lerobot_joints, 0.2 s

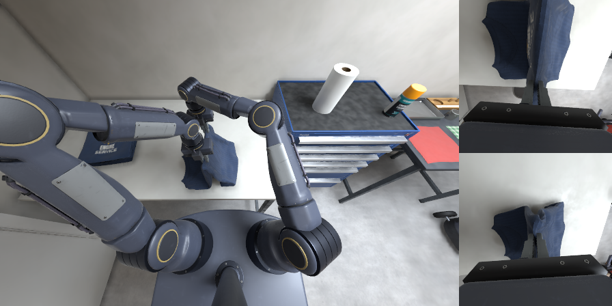R joints -23 75 39 45 -57 92 -128, 541 114 1018, -1 -14 -99, 4 -99 14, 5. L joints -7 21 12 120 -25 44 39, 374 108 1018, 4 -14 -99, 4 -99 14, 9. Torso joints 587. Base. Head 0 57. Camera 43 1 1587, 54 0 -84, 0 -100 0
{"right_j1.pos": -23.4, "right_j2.pos": 74.9, "right_j3.pos": 38.8, "right_j4.pos": 45.3, "right_j5.pos": -56.8, "right_j6.pos": 92.2, "right_j7.pos": -127.6, "right_grip.pos": 5, "left_j1.pos": -7.3, "left_j2.pos": 21.3, "left_j3.pos": 11.8, "left_j4.pos": 120.0, "left_j5.pos": -24.5, "left_j6.pos": 43.6, "left_j7.pos": 39.2, "left_grip.pos": 8, "t1.pos": 586.8, "forward.pos": 0.0, "left.pos": 0.0, "turn_left.pos": 0.0, "pan.pos": 0.0, "tilt.pos": 57.3}

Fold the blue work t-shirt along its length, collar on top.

{"right_j1.pos": -22.2, "right_j2.pos": 74.3, "right_j3.pos": 38.9, "right_j4.pos": 46.4, "right_j5.pos": -56.6, "right_j6.pos": 91.5, "right_j7.pos": -128.0, "right_grip.pos": 4, "left_j1.pos": -9.0, "left_j2.pos": 22.2, "left_j3.pos": 11.6, "left_j4.pos": 119.3, "left_j5.pos": -25.4, "left_j6.pos": 43.6, "left_j7.pos": 41.2, "left_grip.pos": 7, "t1.pos": 586.9, "forward.pos": 0.0, "left.pos": 0.0, "turn_left.pos": 0.0, "pan.pos": 0.0, "tilt.pos": 57.2}
